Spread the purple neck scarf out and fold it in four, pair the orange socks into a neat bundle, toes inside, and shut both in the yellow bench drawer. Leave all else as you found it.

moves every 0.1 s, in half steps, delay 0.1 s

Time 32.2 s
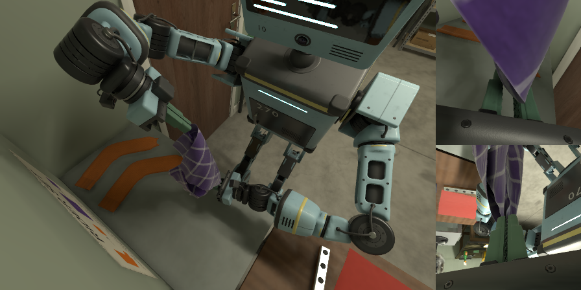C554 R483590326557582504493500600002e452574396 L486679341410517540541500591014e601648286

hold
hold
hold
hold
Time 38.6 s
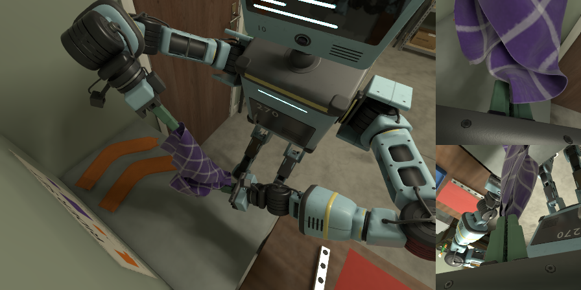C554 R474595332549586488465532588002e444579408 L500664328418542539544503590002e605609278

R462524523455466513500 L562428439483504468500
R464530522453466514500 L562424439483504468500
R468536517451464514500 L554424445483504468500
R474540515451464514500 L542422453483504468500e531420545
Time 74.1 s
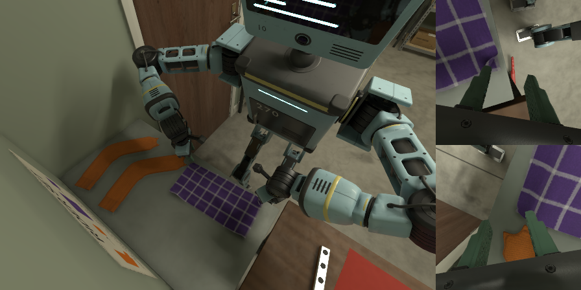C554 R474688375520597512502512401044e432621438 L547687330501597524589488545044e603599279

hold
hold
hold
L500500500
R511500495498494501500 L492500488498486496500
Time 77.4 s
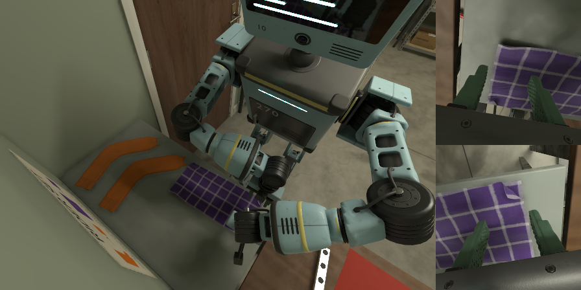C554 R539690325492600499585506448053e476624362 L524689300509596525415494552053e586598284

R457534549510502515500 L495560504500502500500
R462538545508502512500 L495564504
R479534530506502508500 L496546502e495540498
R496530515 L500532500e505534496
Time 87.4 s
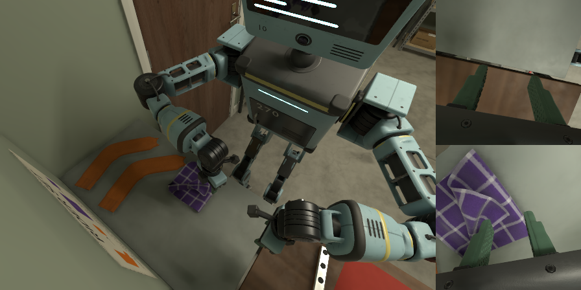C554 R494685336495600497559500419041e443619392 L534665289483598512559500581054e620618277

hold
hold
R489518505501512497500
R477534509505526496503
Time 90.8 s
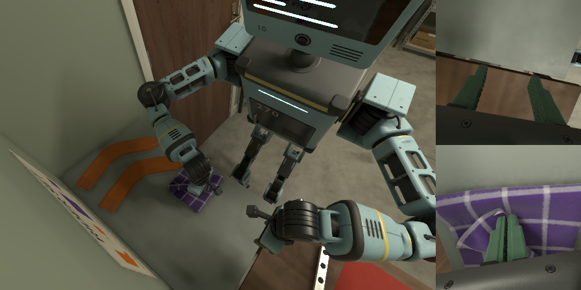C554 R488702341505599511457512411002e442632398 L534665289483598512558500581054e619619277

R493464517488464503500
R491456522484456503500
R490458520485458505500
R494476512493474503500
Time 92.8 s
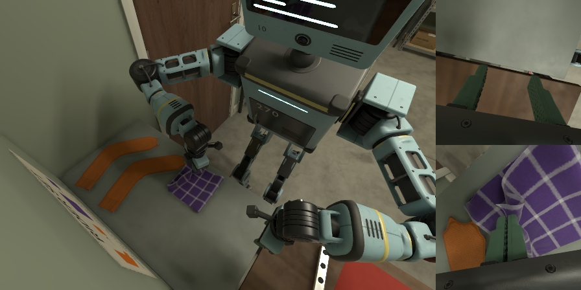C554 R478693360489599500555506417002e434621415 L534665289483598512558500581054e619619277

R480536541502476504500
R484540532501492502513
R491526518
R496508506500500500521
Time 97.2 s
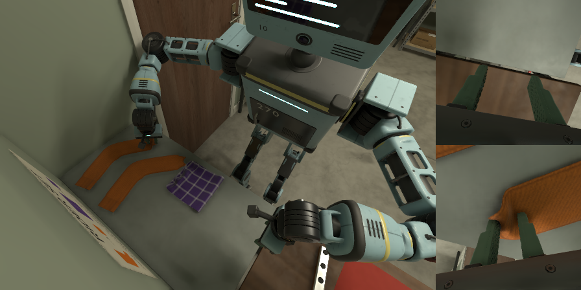C554 R424704401490598519401492485026e436620461 L534665289483598512558500581054e619618277

R476508501499502507490
R482508500500500504490
R489508501500500504492
R489508501500502504491
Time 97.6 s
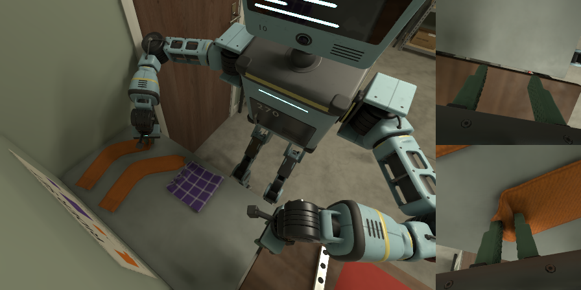C554 R421704401487597519402490486018e436620461 L534665289483598512558500581054e619618277

R489508501500502504491
R489508501500500504491
hold
hold
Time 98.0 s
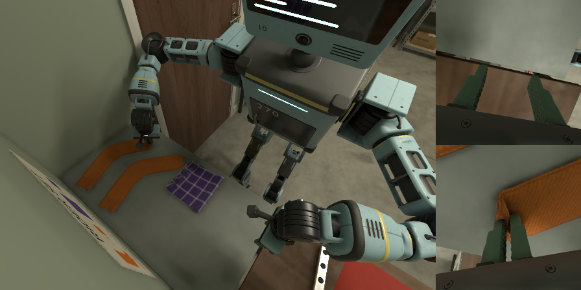C554 R421704401486597519402488486008e436620461 L534665289483598512558500581054e619618277

hold
R488466493500500500495
R481426484500500496500
R484404476501500493500e497474493
R491402471e494470487
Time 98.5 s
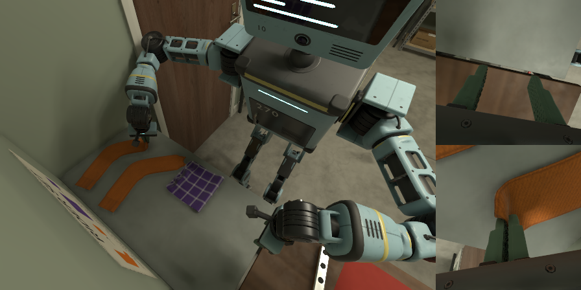C554 R418696399487597518402490486004e436618462 L533665289483598512558500581054e619618277

R495406453495500498500 Le500494500
R498410436488500499500
R504410420485498501500
R509414412484498503500
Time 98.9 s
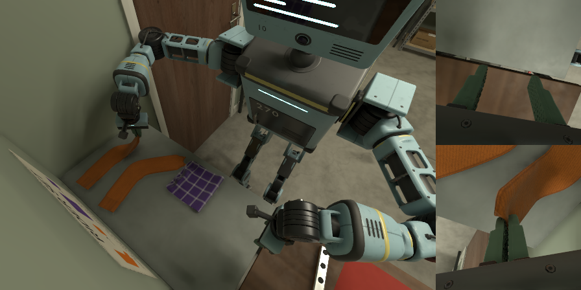C554 R417675389489598514401491486004e434612457 L533664289483598512558500581054e619617277

R510418411482498504500
R514430418484498503500
R526464443487498502500
R539502470492500502500
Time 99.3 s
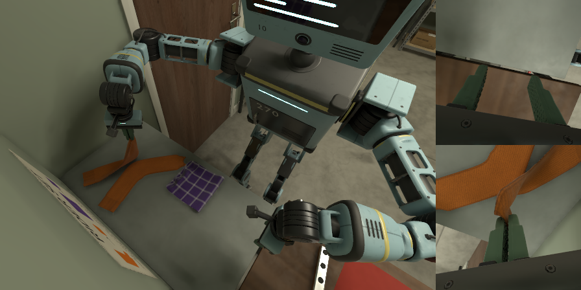C554 R419658370487599502402487486004e432608446 L534665289483598512558500581054e619618277

R551544500
R561572520498500501500
R564582527
R566580526
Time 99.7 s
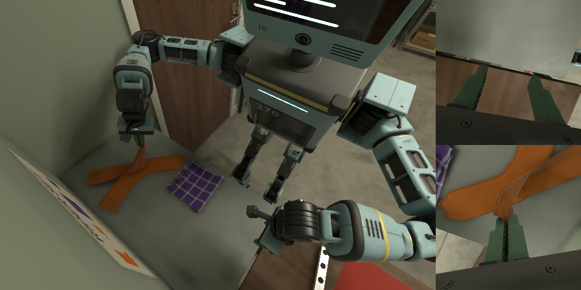C554 R430665369486599498402486486004e432610447 L534665289483598512558500581054e619618277

R568574521500500496500
R570568517501500493500
R570560513500500491500e499518494
R568556512500500491500e499514485
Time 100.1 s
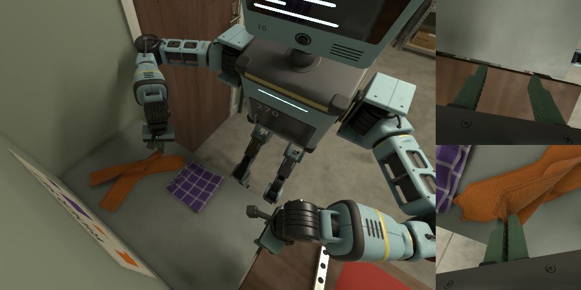C554 R445681373488599498402488487004e432616449 L534665289483598512558500581054e619618277

R555554509
R543554506501498497500
R533554504
R526548503499500498512
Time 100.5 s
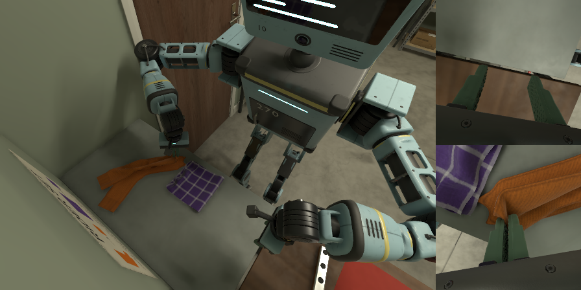C554 R458694375492600499401492486004e432620445 L534665289483598512558500581054e619618277

R517528503
R507510501500500500518
R504500500
R504498500501500497504
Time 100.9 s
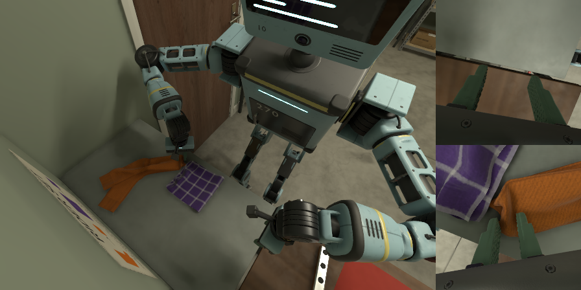C554 R462700376493600499401493486030e432623443 L533665289483598512558500581054e619618277

R514486502504500480500
R521470503504500467511
R509444500501502475500
R487428495498506492500
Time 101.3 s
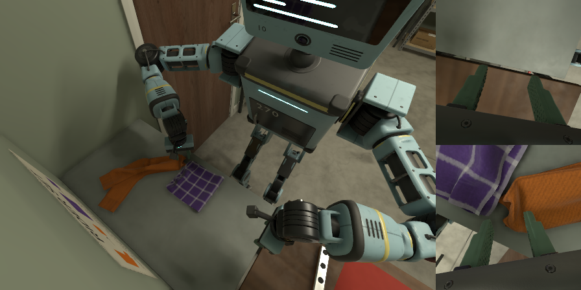C554 R465697376506600501401506486045e432622445 L533665289483598512558500581054e619618277

R450442488495520503500
R417464480491534509496e503480525
R399478475489540510500e502484523
R391482472487542511497e502490514
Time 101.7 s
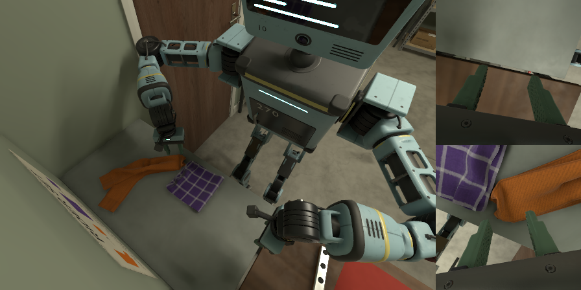C554 R455685374507600496400507500042e433617451 L534665289483598512558500581054e619618277

R391486472487542511500
R393484471486540511500
R395492471486540511500
R392498465487542511500
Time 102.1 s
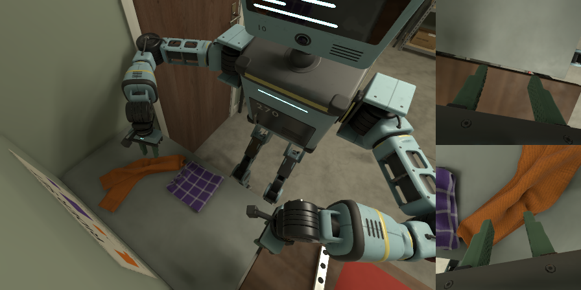C554 R431681368496599485405501531039e433616452 L534665289483598512558500581054e619618277

R394508460487540511500
R399516455487538511500
R401522452487538511500e495508447
R401524452487538511500e496508440
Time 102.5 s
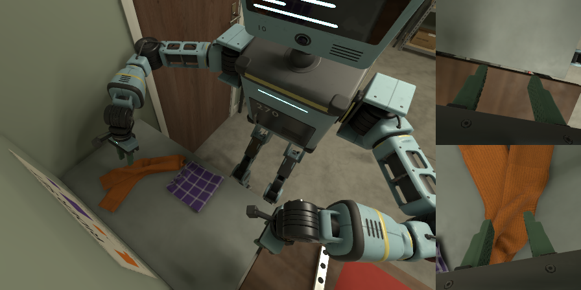C554 R408683359484596479419499558039e432618446 L534665289483598512558500581054e619618277

R401524452487538511500
R409524457489536510500
R444514471493522508500
R481506489
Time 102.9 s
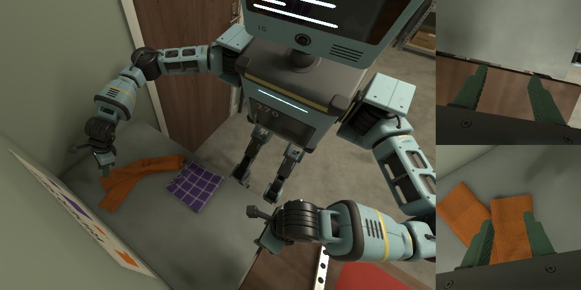C554 R386687349471593477438500579039e432621432 L533665289483598512558500581054e619618277

hold
hold
hold
hold
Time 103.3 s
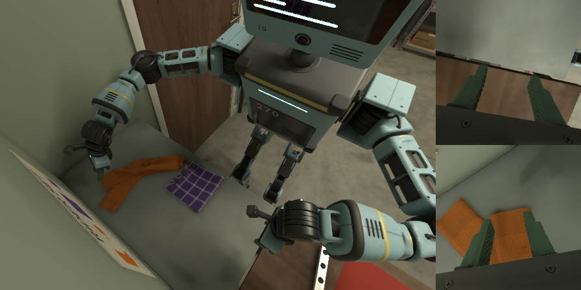C554 R384688348469592477441500581039e432621430 L534665289483598512558500581054e619618277

R501502497
R501502497500502500500
hold
R500500500500500500500
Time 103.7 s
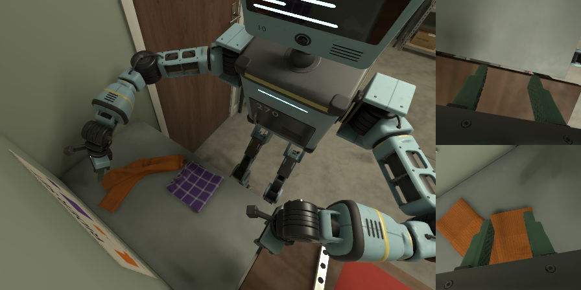C554 R384688347468592477441500581039e432621430 L534665289483598512558500581054e619618277

hold
hold
R506530504
R511560508
R511566508
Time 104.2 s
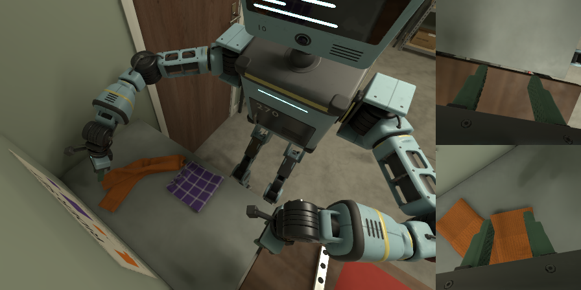C554 R385691348468592477441500581039e432622430 L534665289483598512558500581054e619618277

R509552505
R505538502
R501524502
R500512500500500500497
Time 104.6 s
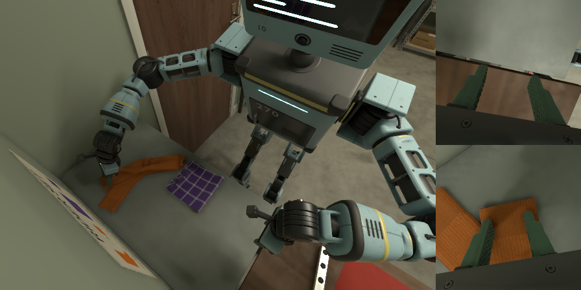C554 R386703349469592477441500581039e433627429 L534665289483598512558500581054e619618277

R501506502500500500509
hold
R500506500502500499490
R501506502502500499490
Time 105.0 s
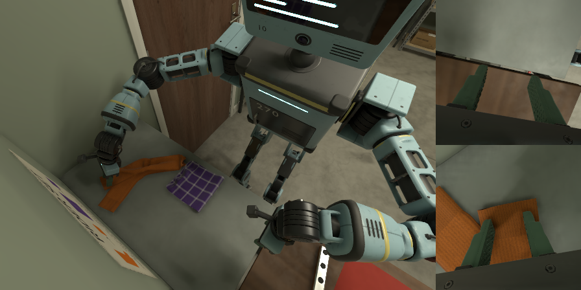C554 R386703349468592476441501581038e433628429 L534665289483598512558500581054e619618277

R501506502500500500494
hold
hold
R500506500502500499490
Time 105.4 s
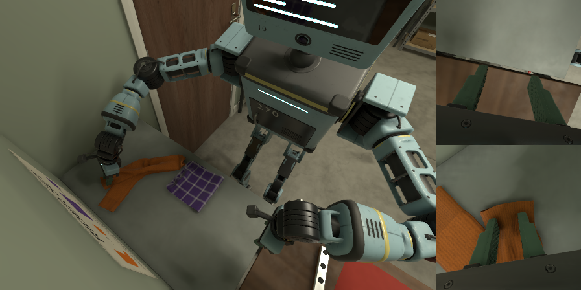C554 R387703349468592476441500581026e433628429 L534665289483598512558500581054e619618277

R500506500502500499490
R500506500502500499497
hold
hold
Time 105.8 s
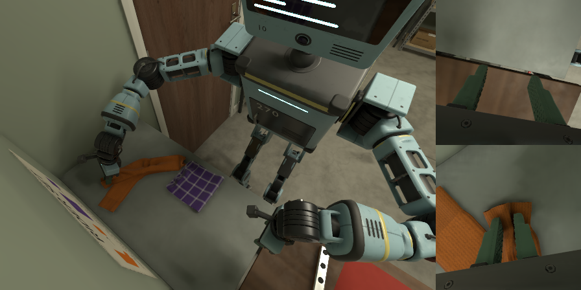C554 R386703349468592477441500581016e433628429 L534665289483598512558500581054e619618277

hold
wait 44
R501506502500500500493
R501506502500500500493
hold
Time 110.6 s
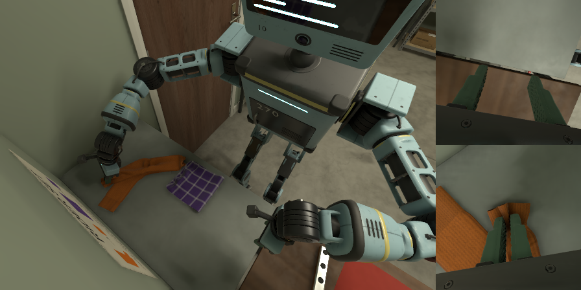C554 R387703349468592477441500581004e433628429 L534665289483598512558500581054e619618277

hold
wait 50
R499474503500490500500
R502442499500480500500
R508432485498474501500e495468513
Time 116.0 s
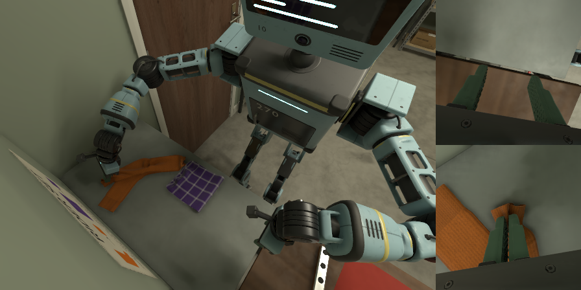C554 R386699349469592475437500578004e433627430 L533665289483598512558500581054e619618277

R518448469496468502500
R528468447496462502500
R537486434498458501500
R533500435496464502500
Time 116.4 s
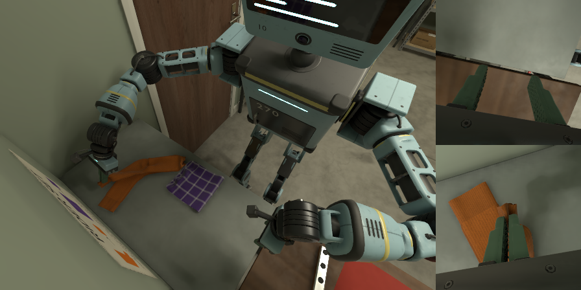C554 R391690340476591466419500559004e432622431 L534665289483598512558500581054e619618277

R524516449496474502500
R514532460498482501500
R506540466498488501500
R502546472500492500500
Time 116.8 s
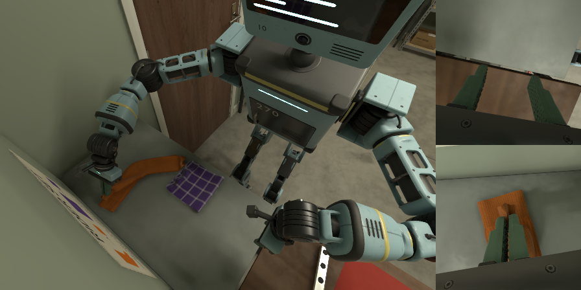C554 R396694329482590460410500543004e433625422 L534665289483598512558500581054e619618277

R501542475500494500516
R502528486
R500508496499498503500
hold
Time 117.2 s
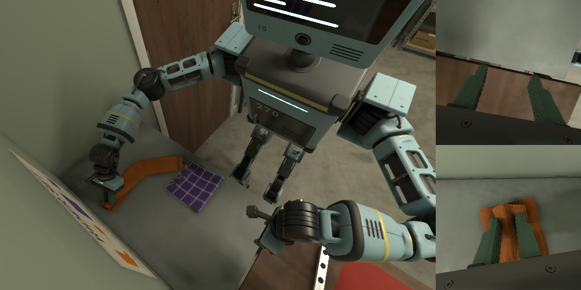C554 R396701325483590460408500539020e435630416 L533665289483598512558500581054e619618277

R498500501500500500520
R500502500
hold
hold
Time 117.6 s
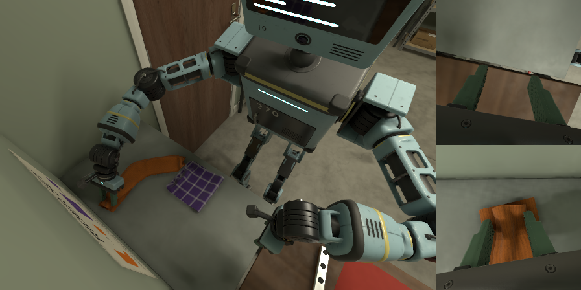C554 R396701325483590459408500539040e435630416 L533665289483598512558500581054e619618277

R501494502
R504464509
R510434522500500500507
R528434540504494500500
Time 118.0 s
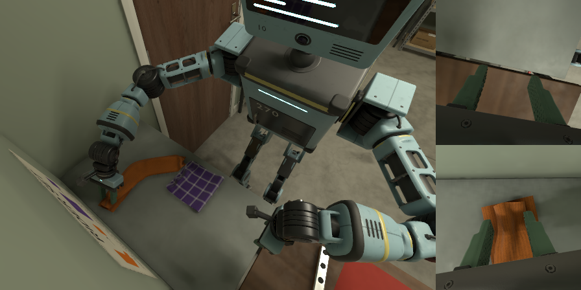C554 R397696327483590459408500539040e435629418 L533665289483598512558500581054e619618277

R547454555512486501517e487462560
R562468568516482501500e489464561
R569476575521480501510
R573480578521478501500
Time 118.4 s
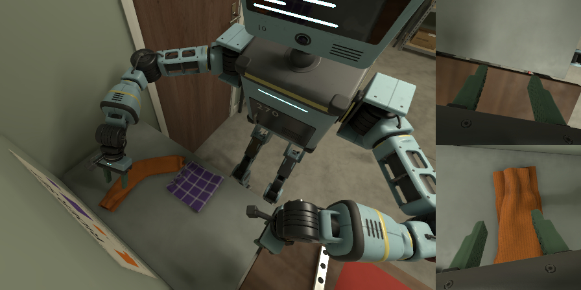C554 R408686340485593466405496529065e432620431 L533665289483598512558500581054e619618277

R575482577521478501508
R576488575520480499500
R579496568520480499500
R586506563521480501500
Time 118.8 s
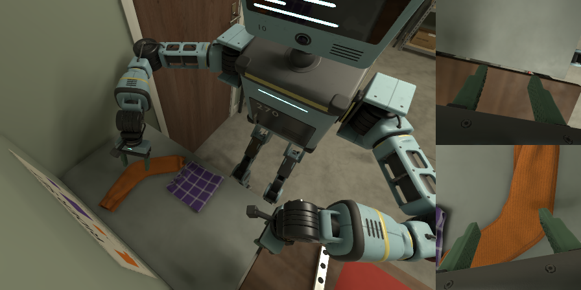C554 R424683356488597478401491513076e432617444 L534665289483598512558500581054e619618277

R589512557521480501500e502494517
R592518553520480499500e501496506
R593520551520482499500
R594524553518482500500
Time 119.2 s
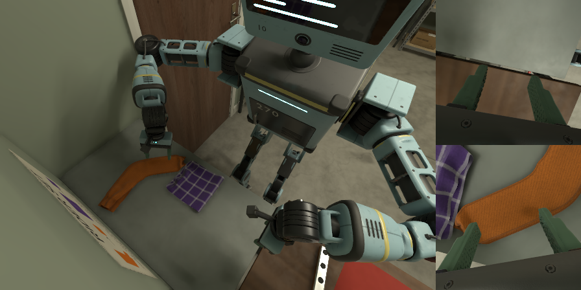C554 R444685369489599490401489497076e432616449 L534665289483598512558500581054e619618277

R587522547516482501500
R551512529511490499500
R518504509
R503502501502500499500
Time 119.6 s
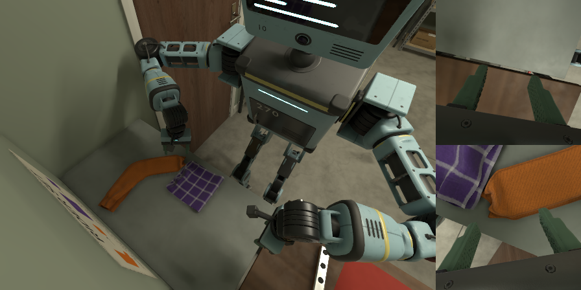C554 R458688377489599498401489487076e432618447 L534665289483598512558500581054e619618277

hold
R499506498
R497532499
R495560498
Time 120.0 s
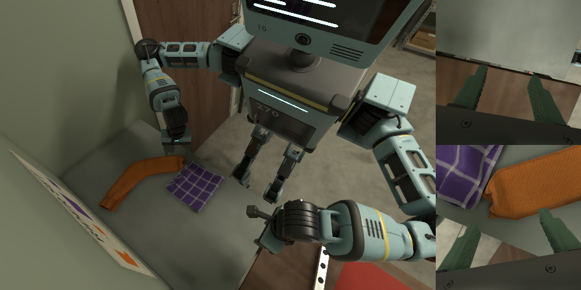C554 R458690377489599498402489486076e432618446 L534665289483598512558500581054e619618277

R495564498e500518487
R497554499
R500536500
R498524501500500500475
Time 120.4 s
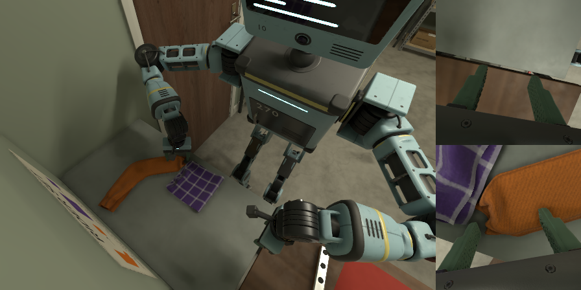C554 R457703376490599499401490486076e432622444 L533665289483598512558500581054e619618277

R491512500499500503500
R483512497499500507460
R471510496498500510490
R465510497498500510490
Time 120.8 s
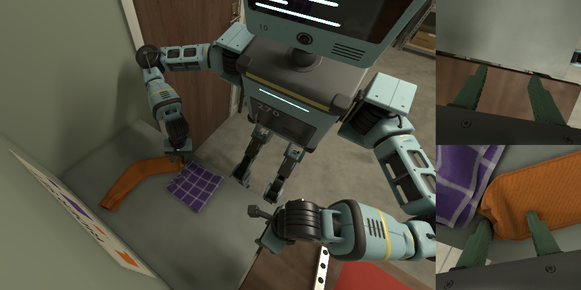C554 R458704376489599498402489486040e432623443 L534665289483598512558500581054e619618277

R468510498498502510490
R470512497499502512490
R472512498501502511490
R479512499499502507490
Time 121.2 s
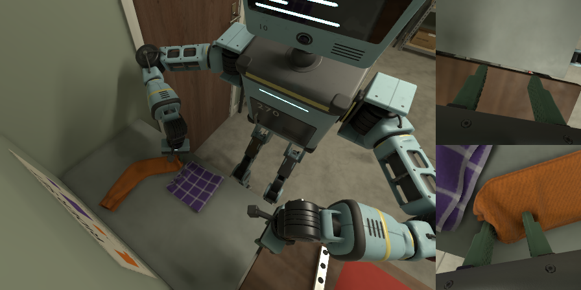C554 R454704376485599498402485486029e432623444 L534665289483598512558500581054e619618277

R482510500498502505490
R482510500499502507490
R487510500501500506490
R491510500500500504491
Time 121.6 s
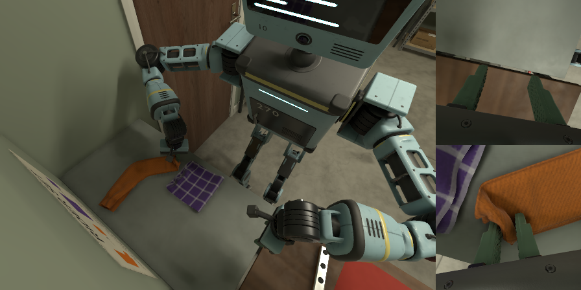C554 R453704376484599498402484486012e432623444 L534665289483598512558500581054e619618277

R494508501499500503495
R494508501499500503495
R496508500501500502500
R504482509508494498500
